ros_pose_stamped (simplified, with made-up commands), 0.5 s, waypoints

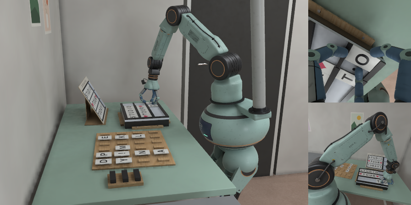R 254 -447 52, 12 0 -99, -99 3 -12, 48, tips 0 -33 133, 28 14 133, -27 14 133. Base. Camera 612 1329 541, -20 -94 -26, -98 21 0
pose: {position: {x: 0.2540, y: -0.4467, z: 0.0520}, orientation: {x: -0.694, y: 0.717, z: -0.042, w: 0.043}}
gripper: {position: 0.0476}
thumb: {thumb_x: 0.0000, thumb_y: -0.0332, thumb_z: 0.1334}
index: {index_x: 0.0281, index_y: 0.0141, index_z: 0.1330}
middle: {middle_x: -0.0274, middle_y: 0.0140, middle_z: 0.1328}
base: {forward: 0.0000, left: 0.0000, turn_left: 0.000}

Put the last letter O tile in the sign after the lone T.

pose: {position: {x: 0.2539, y: -0.4464, z: 0.0522}, orientation: {x: -0.694, y: 0.717, z: -0.045, w: 0.045}}
gripper: {position: 0.0583}
thumb: {thumb_x: 0.0000, thumb_y: -0.0361, thumb_z: 0.1360}
index: {index_x: 0.0316, index_y: 0.0172, index_z: 0.1375}
middle: {middle_x: -0.0340, middle_y: 0.0210, middle_z: 0.1394}
base: {forward: 0.0002, left: -0.0003, turn_left: 0.000}
